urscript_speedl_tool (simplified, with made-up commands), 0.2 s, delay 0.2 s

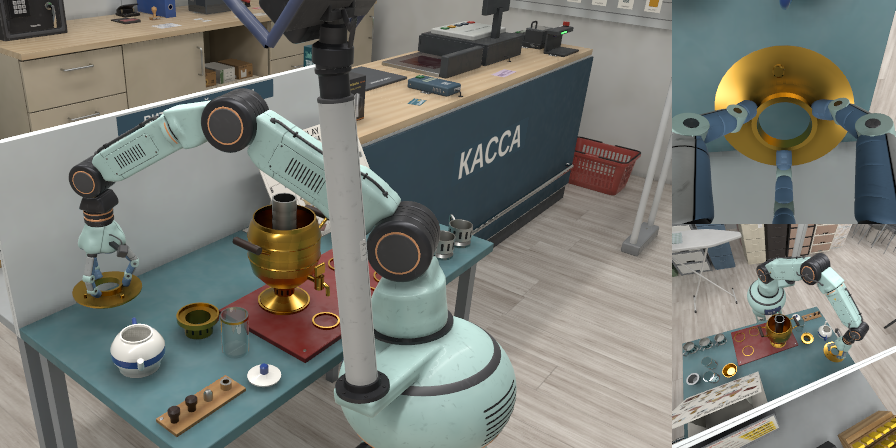R -473 791 1278, -1 100 0, -97 -1 -25, 60, tips 0 -38 146, 34 19 146, -32 19 146. Base. Camera 879, 2 44 90, 100 -3 0

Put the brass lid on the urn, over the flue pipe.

speedl(in_tool([0.008, -0.176, -0.158, 0.00, 0.00, 0.00]), a=5)
rq_move(173)
set_thumb([0.000, 0.000, 0.000])
set_index([0.000, 0.000, 0.000])
set_middle([0.000, 0.000, 0.000])
set_base([0.000, 0.000, 0.00])
